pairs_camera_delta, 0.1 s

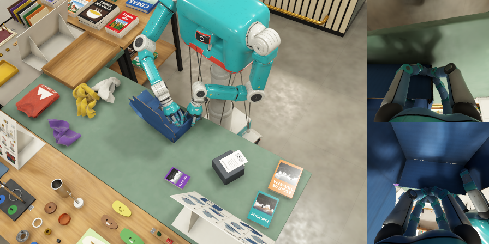R -20 14 1712, 45 83 31, 89 -39 -25, 0, tips 0 -6 124, 6 0 123, 0 7 124, -7 0 124. L 47 -2 1790, -16 74 66, 99 9 13, 10, tips 0 6 115, 8 0 116, 0 -17 120, -19 0 120. Base. Camera 1501, -8 -56 -82

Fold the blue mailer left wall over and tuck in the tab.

R: position x=+0 y=-1 z=-1 thumb thumb_x=+0 thumb_y=+4 thumb_z=-2 index index_x=-5 index_y=+0 index_z=-3 middle middle_x=+0 middle_y=-7 middle_z=-4 ring ring_x=+5 ring_y=+0 ring_z=-3 | L: position x=+0 y=+0 z=+0 rotation rx=-0.1 ry=+0.0 rz=-0.1 grip=-10 thumb thumb_x=+0 thumb_y=-4 thumb_z=-2 index index_x=-16 index_y=+0 index_z=-11 middle middle_x=+0 middle_y=+23 middle_z=-15 ring ring_x=+24 ring_y=+0 ring_z=-16 | base forward=+0 left=+0 turn_left=+0.0
